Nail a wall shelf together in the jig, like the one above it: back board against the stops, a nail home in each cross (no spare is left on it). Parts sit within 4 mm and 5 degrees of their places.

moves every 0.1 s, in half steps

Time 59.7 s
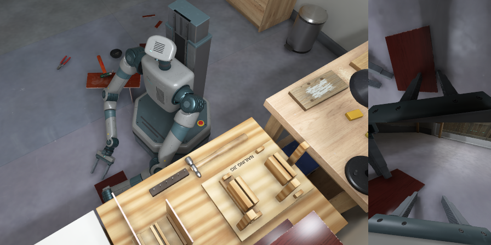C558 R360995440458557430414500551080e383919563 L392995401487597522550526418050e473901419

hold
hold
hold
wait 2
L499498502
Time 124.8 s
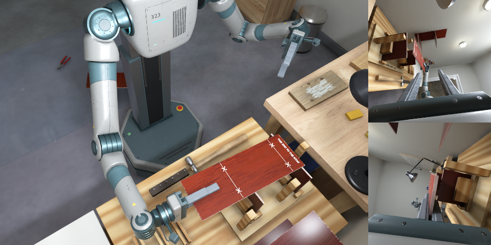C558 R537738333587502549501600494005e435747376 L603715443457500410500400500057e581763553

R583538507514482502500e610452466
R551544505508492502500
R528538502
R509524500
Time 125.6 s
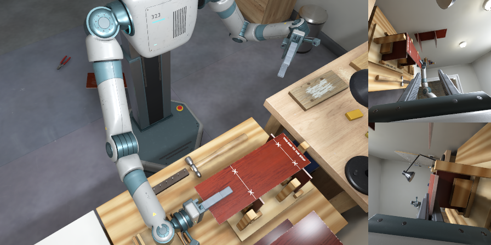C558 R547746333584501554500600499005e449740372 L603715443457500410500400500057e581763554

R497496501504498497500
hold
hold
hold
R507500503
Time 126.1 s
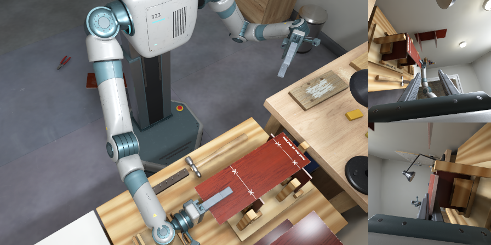C558 R547746333584500555500600500005e450740371 L603715443457500410500400500057e581763554

R515506505
R524512505502498496500
R527514504
R525510503
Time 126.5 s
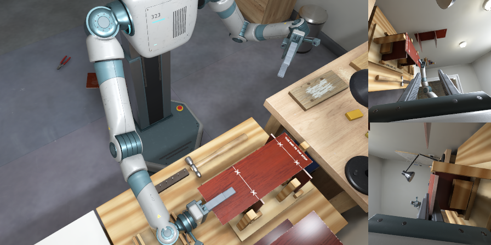C558 R550748333583500555500600500005e454738371 L603715443457500410500400500057e581763554

R519506502
R512500499
R507496499
hold
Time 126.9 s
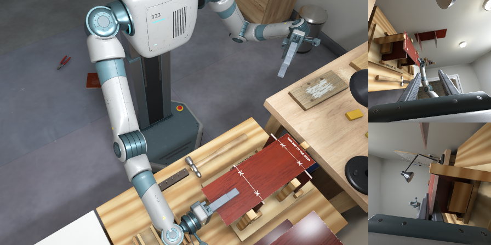C558 R553750333583500556500600500005e458735370 L603715443456500410500400500057e581763554

hold
hold
hold
R502496501
R503496499
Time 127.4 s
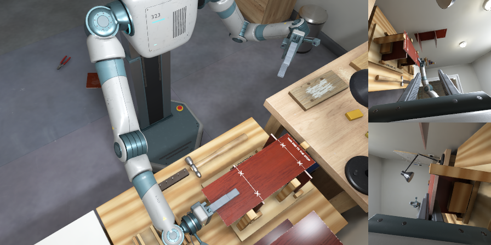C558 R553750333583500556500600500005e458735369 L603715443456500410500400500057e581763553

R504496497
hold
hold
R505494498
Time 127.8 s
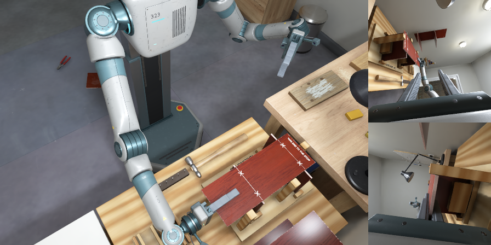C558 R553750333583500556500600500005e459734369 L603715444456500410500400500057e581763553

hold
hold
R503496499
R501494498501502498500
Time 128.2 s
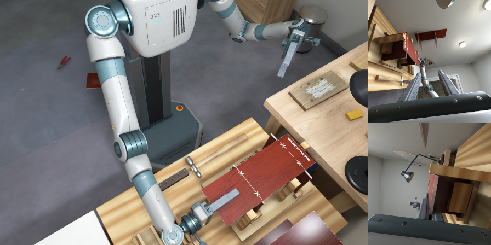C558 R553750333583500555500600500005e458734369 L603715443456500410500400500057e581763553

R498494499501504498500
hold
R499494497502506496500
hold
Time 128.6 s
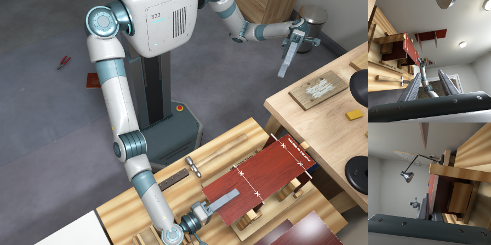C558 R553750333584500555500600500005e457736370 L603715443457500410500400500057e581763553

R501496498
R503494499
hold
R504494502501504498500
hold
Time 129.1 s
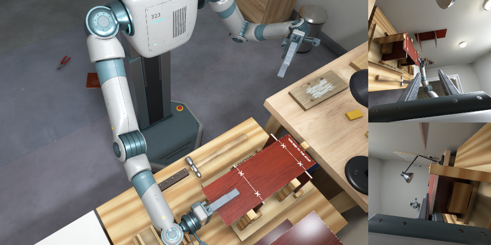C558 R553750332584500554500600500006e457736370 L603715443456500410500400500057e581763553

hold
hold
R499496502500502500525
R495496502500500500500
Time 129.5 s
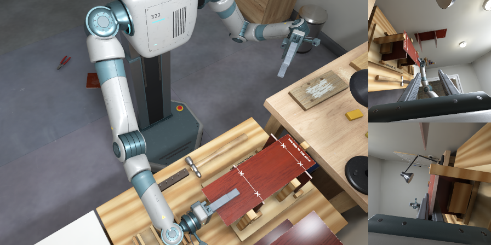C558 R553750332584500554500600500006e457736370 L603715443456500410500400500057e581763553

R481498502
R464500501
R434498499
R403498498
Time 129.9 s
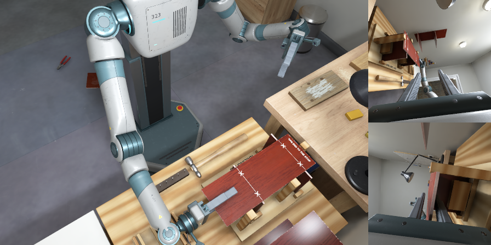C558 R549749332584500554500600500031e453738371 L603716443457500410500400500057e581763554

R377498497
R365496499499500497520
R364494506495498497500e405528517
R371490518487496496500
